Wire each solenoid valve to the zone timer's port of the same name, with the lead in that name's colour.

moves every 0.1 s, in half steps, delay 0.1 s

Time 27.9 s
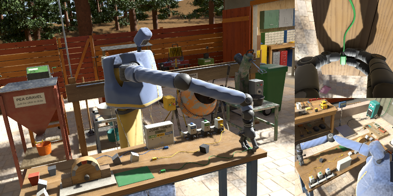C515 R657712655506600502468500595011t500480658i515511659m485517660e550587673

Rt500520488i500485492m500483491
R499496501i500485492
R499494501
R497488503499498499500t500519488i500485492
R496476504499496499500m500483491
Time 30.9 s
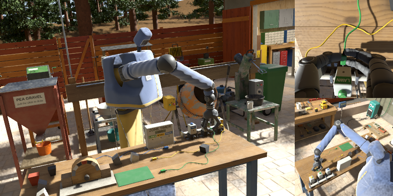C515 R606694711501600506404503472007t500483658i515510659m485515660e527552656

R496504516501498504500
hold
hold
hold
R497496511500496500500
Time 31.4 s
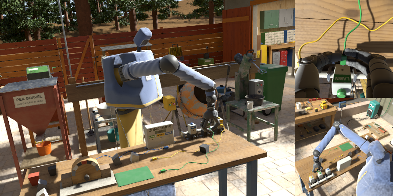C515 R605696714498600507405500470007t500483658i515510659m485515660e528553657

R496496518500492500500
R496496518499494499500
R496496516
R497496514
R497498514
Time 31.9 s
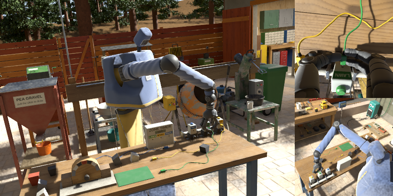C515 R604695717498600506406500466007t500483658i515510659m485515660e530553658

R494498517
R493498518
R491496525
R491496525
R491496520
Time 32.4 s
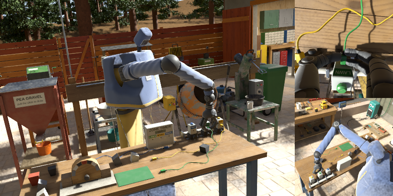C515 R603696720498600506406500467007t500483658i515510659m485515660e531553659

hold
hold
R496496510
R497496506
R499496501
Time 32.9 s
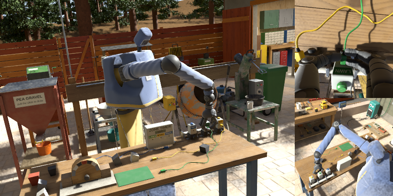C515 R603696720498600507406500467007t500483658i515510659m485515660e530553659

R500496500
hold
Rt500520488i500484492
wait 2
R499496504
Ri500484491
Rt500514491i500490494m500488493
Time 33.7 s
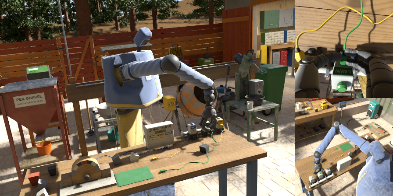C515 R603696720498600506406500467007t500483658i515510659m485515660e531553659

R499494504t500503497i500501498m500498497
R499492501t500495501i500509501m500505500
R499488499t500497501i500507501m500503500
R500478492500504500500t500493501i500511501m500507500
R501472482500510500500t500495500i500506501m500505500
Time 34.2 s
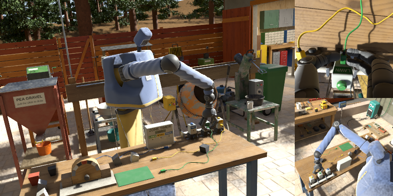C515 R603693719498600507405500468018t500479659i515519660m485520660e529552658

R496468470497520497500t500497500i500504500m500503500
R487468462494530492500e453486473
R470468450494540486500e429490460
R453468442493546484500e407494449
R436472436493548484500e393498446
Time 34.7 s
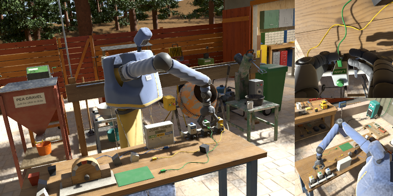C515 R596684704510599501401510503025t500476659i515523660m485523660e513548649

R427476435494548486500e388502450
R419480436496548487500e383504453
R412486438497548492500e387510460
R410486438499550496500e387512466
R407488440501550499500e388512473
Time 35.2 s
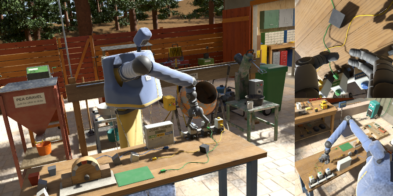C515 R575680687518598493412520543025t500476659i515523660m485523660e481549637

R403492442503550500500e383514476
R404494443503548500500e385522481
R405498448504548504500e387546483
R408500450507550507500e395550489
R417502456510550510500e409534494
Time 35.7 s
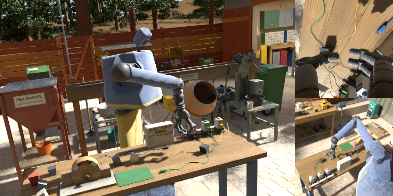C515 R546680670512599491445514583025t500476659i515523660m485523660e449557632

R429504463510548510500e432520500
R442506470511546511500e451518501
R458508477511540511500e463512500
R473508487508532508500
R486508494506526506500
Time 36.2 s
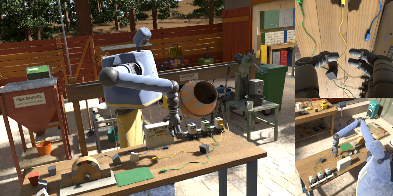C515 R534683663502600498477502597025t500476659i515523660m485523660e436561632

R493508499503518506500
R496506501500510503500
R497502503500506500500
R497498503500502500500
hold
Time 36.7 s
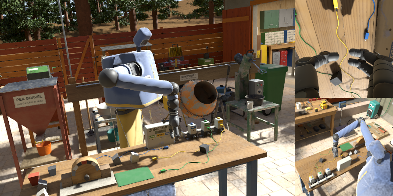C515 R533684662500600500487500599025t500476659i515523660m485523660e436562632

hold
R483502506500498497500t500497500i500503500m500503500
R463510511500496494500t500488500i500511500m500512500
R446530523501496493500t500486506i500519512m500520512
R443546531501498493500t500480516i500520516m500520516
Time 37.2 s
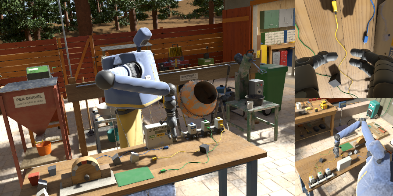C515 R526688664503600501485500599045t500466660i515533663m485533664e426566633

R452546531500498494500t500473516i500526514m500525514
R466540525501498496500t500470510i500526507m500525507e453534507
R479530521500498497500t500471503i500523502m500523502e469530506
R489520514t500476500i500521501m500522501
R494508508t500486499i500517500m500517500
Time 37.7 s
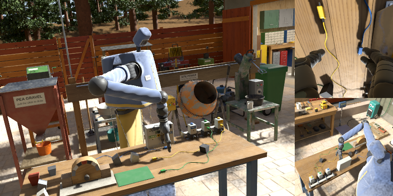C515 R518699670507600501483501599126t500423677i515571678m485571678e418574634

Rt500493500
Rt500497500
Rt500499500i500501500
Rt500501500
R499500504
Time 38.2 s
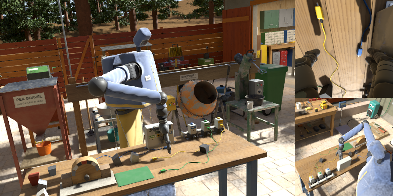C515 R517699670507600501483500599143t500416677i515581678m485581678e418574634

R497506503
R494514503
R497518503
R499518504t500502500i500498500m500498500
R500514503t500505501i500496501m500496501
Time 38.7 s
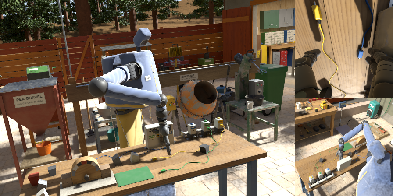C515 R517704670507600501483500599139t500419677i515580678m485580678e419575634

R499510501t500502500i500498500m500498500
R499504501t500505501i500496501m500496501
R500500503t500498500i500501500m500501500
Rt500504501i500496501m500496501
Rt500500499i500499499m500499499
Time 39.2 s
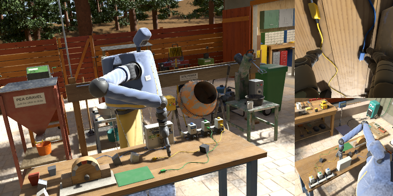C515 R517706670507600501483500599134t500421678i515578679m485578679e419576634

Rt500509499i500490499m500491499
Rt500509499i500491499m500491499
Rt500509499i500489499m500489499
Rt500506500i500488500m500489500
Rt500505500i500487500m500488500
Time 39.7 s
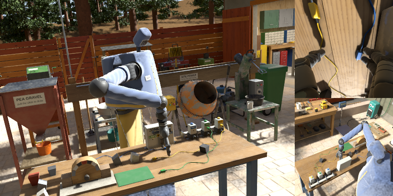C515 R517706670507600501483500599108t500433677i515563678m485564678e419576634

Rt500506500i500487500m500487500
Rt500507500i500489500m500488500
Rt500508500i500495500m500495500
Rt500509500i500496500m500495500
Rt500509500m500497500
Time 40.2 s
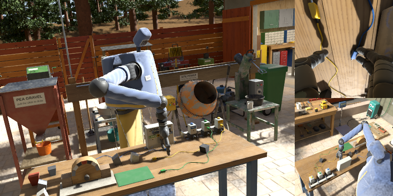C515 R517706670507600501483500599082t500445677i515549678m485549678e419576634

Rt500503500i500495500m500495500
Rt500516498i500485498m500485498
Rt500504500i500497500m500497500
Rt500512499i500493498m500492498
R500500503t500499496i500504496m500504496
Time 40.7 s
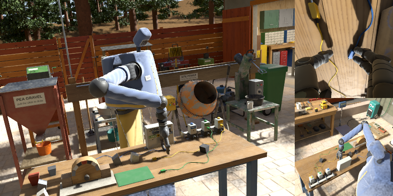C515 R517706670507600501483500599059t500458676i515539676m485539677e419576634

R500506503t500501493i500501493m500500493
R499510501t500499493i500501493m500501493
R497512503t500502493i500498493m500498493
R499514504t500504493i500496492m500497492
R499512501t500510491i500499498m500501500
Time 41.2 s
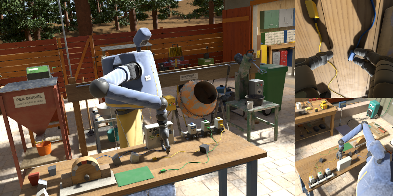C515 R517709670507600501483500599056t500460666i515538666m485538666e420577634

R500508497t500507499i500497500m500498500
R501506493t500500504i500497501m500497500
R503502492t500496505i500497500m500496498
R501502493t500498501i500497499m500497497
Ri500497498
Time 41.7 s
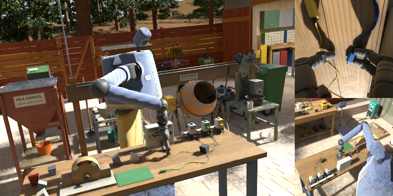C515 R517710669506600501483500599049t500464665i515536664m485535665e420577634

Rt500500498m500498497
hold
R500498503t500500499i500498499
Rt500501499m500499499
Rt500501499i500499499m500499499
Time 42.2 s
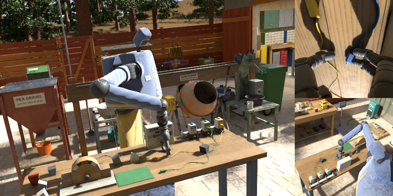C515 R517711668507600501483500599046t500465663i515533662m485533662e420577634

Rt500501498i500499498m500499498
Ri500498498m500499498
Rt500502496i500497499m500497499
Rt500502496i500497499m500497499
Rt500505497i500495499m500495499
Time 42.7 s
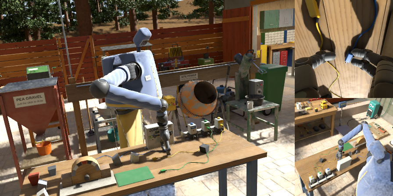C515 R517711668507600501483500599041t500467659i515531659m485530660e420578634

Ri500495499m500496499
Rt500504499m500496499
Rt500501501i500499501m500499501
Rt500504499i500497500m500497500
Rt500510496i500492497m500492497
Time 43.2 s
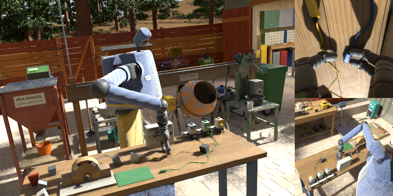C515 R517711668507600501483500599030t500473657i515525659m485525659e420578634

Rt500501500i500499500m500499500
Rt500497503i500503502m500503502
Rt500495503
hold
R497498506500504500500t500499500i500501500
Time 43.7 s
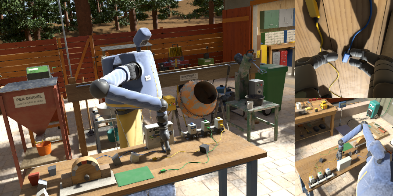C515 R517711668507600501483500599031t500473659i515526660m485526660e420578634

R496500510500510500500
R493502510500514500500
R490500507500514500500t500504500i500497500m500496500
R493500504t500506500i500495500m500495500
R497500503i500495500m500495500
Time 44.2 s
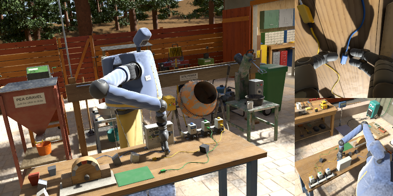C515 R515712670507600500493500600026t500475658i515524660m485523660e419578634

R500500503t500503500i500495500m500495500
R500500503t500502500i500495500m500495500e489514503
R499500501t500502500i500495500m500495500e487518504
R497500503t500503500i500495500m500495500e489512503
Rt500504500i500495500m500495500
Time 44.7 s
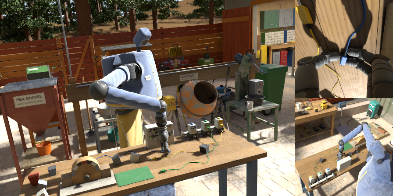C515 R515712670507600500493500600014t500480659i515517660m485516660e418581634

R500498503t500504500i500495500m500495500
Rt500499500i500495500m500499500
Ri500495500
Ri500494499m500500499
Ri500494499
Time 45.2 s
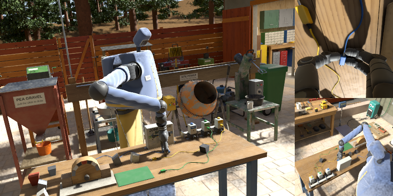C515 R515712670507600500493500600011t500479659i515511660m485514661e418581634

Ri500494500
Rt500502500i500499500
Rt500510496i500495497m500493497
Rt500518490i500489492m500487493
R500496503t500522486i500484489m500482490
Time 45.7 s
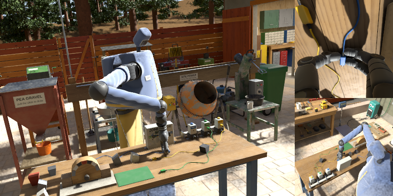C515 R515712670507600501493500600008t500481658i515509660m485514660e418581634

R500490503t500521487
R501484501i500484490
R503476494500498500500
R507468487497492497500
R513460484489482494500
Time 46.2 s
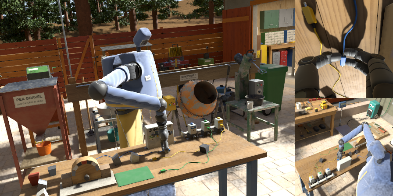C515 R516707667508600499488502599007t500482658i515509660m485514660e416580635

R518456487479474490500
R525458494470468484500
R531462500465466482500
R538464504462466482500
R545468509460466483500
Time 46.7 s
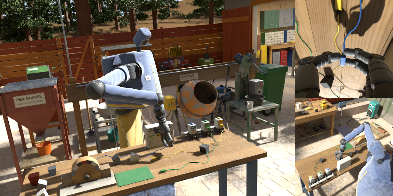C515 R524697665524594477464531588007t500482658i515509660m485514660e414579635

R549472513459466484500
R557474517462462487500e521506496
R568476523466458491500e527504493
R578476527469456497500e542506492
R586480535476454504500e564498490
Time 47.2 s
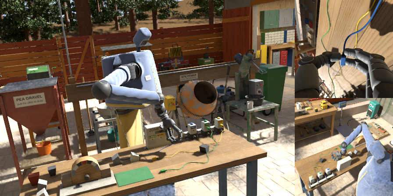C515 R542690669545580460441560554007t500482658i515509660m485514660e427580633

R593484543482450513500
R593488545487450518500
R585494548493452521500
R573498548499456527500
R564498547506458534500e599466506
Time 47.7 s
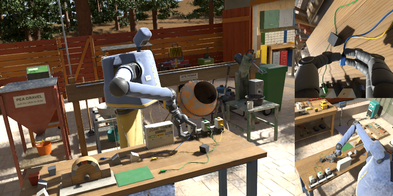C515 R568689682543587475413547512007t500482658i515509660m485514660e456576631

R554502545511462537500e596466509
R544504544514464540500e592472513
R534506542517466540500e590478517
R527508541517468537500e583484518
R520508540517470534500
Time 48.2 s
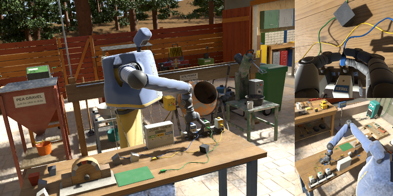C515 R577692693517598496402517487007t500482658i515509660m485514660e483567635

R511510540514472531500
R503510537511476523500
R499508533508482514500
R493506527503490508500
R491506523500496503500
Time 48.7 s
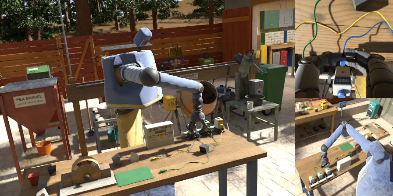C515 R578695702498600506405500468007t500482658i515509660m485514660e498567640

R496502513500498500500
hold
hold
hold
R496498513500496500500
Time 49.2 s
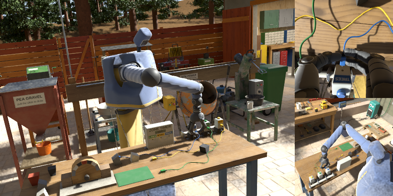C515 R577695703498600507406500467007t500482658i515509660m485514660e499568640

R491498520500492500500
R493498518500494500500
R494496514
R494496514
R496498516
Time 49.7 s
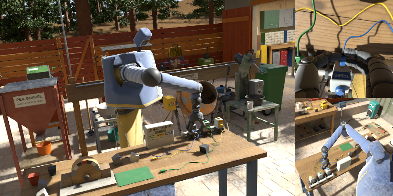C515 R575695707497600507407500463007t500482658i515509660m485514660e500568640

R494498517
R494496520
R491496525500498500500
R490496527
R491496525e504500501
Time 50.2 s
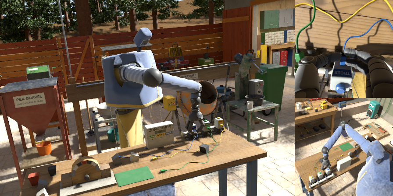C515 R575696710497600507407500463007t500482658i515509659m485513660e501568640

Re506496503
hold
hold
hold
R496496513
R497496506
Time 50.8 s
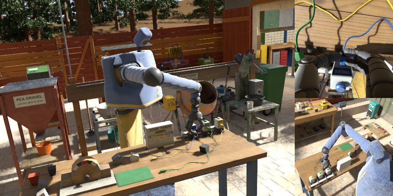C515 R575696710497600507407500464007t500482659i515509659m485513660e501567641

R500496503
R500496500
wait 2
R499498504
hold
R499496504t500515491i500490494m500488493
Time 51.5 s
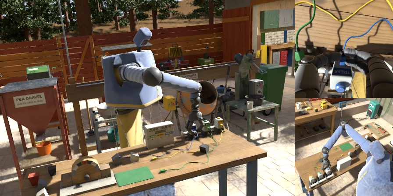C515 R575696710497600507407500463007t500482659i515509659m485513660e501568641

R499494504t500504497i500502499m500499498
R500492503t500496500i500511501m500507500
R500488500t500499500i500508501m500503500
R501476493497500497500t500494500i500512501m500508500
R503464486494502494500i500507500m500505500
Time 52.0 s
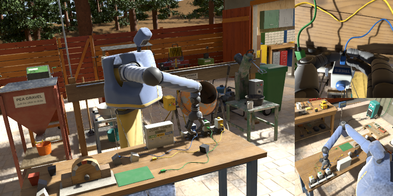C515 R575692708499600505407501463021t500478659i515521660m485520660e500566640

R507448479490502487500t500496500i500504500
R510432470486502480500t500499500
R510416459479504473500e442452487
R513406451475504469500
R518404445473504467500
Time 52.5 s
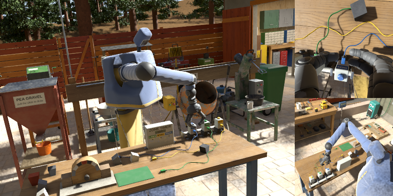C515 R578674698519598490408514465025t500476658i515523660m485523660e487555638

R520410441473504467500
R518422439475504469500e439480490
R518436439477504472500e442488490
R517456446483504477500
R516472456487502484500
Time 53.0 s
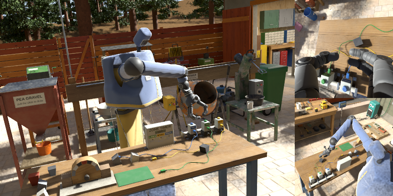C515 R584654681543585470412531463025t500476659i515523660m485523660e473549635

R511484466490502490500
R509490477
R504496490
hold
hold
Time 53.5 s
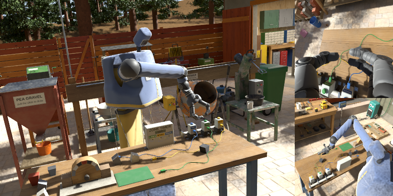C515 R586652674546582466413534463025t500476659i515523660m485523660e469551635

hold
hold
hold
B497496501
B491489504
B485482506
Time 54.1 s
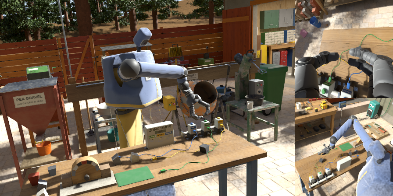C515 R585652674546582466414533462025t500476659i515523660m485523660e467551634

B480476508
R496496501 B474469510
B470463511
B467459513
B465457514
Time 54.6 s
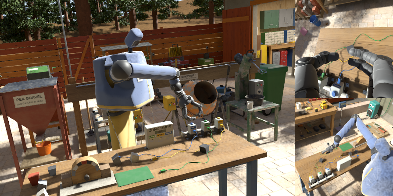C515 R567652671548582469415533458025t500476659i515523660m485523660e454551626

B465456514
B464455513
B464455513
B466458513
B469462512
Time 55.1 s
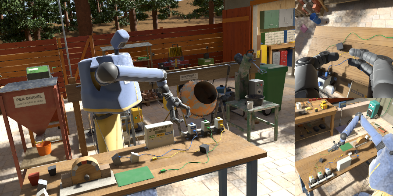C515 R546652665550582471418534454025t500476659i515523660m485523660e435551615

B473467510
B478473509
B483479507
B489486504
B495494502
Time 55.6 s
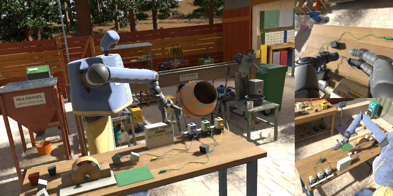C515 R536652662550582473419534452025t500476659i515523660m485523660e426551608

hold
B500499500
B499498500
B498498501
B497497501
